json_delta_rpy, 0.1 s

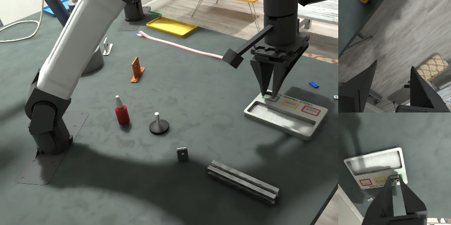R 472 -164 33, 9 -3 -100, -85 52 -9, 19. L 398 296 109, -2 0 -100, -1 100 0, 75. Camera 412 -677 410, -22 74 -63, 98 18 -12

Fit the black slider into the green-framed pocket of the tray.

{"right": {"position": {"x": 0.5, "y": 0.2, "z": -2.5}, "grip": 0.12}}
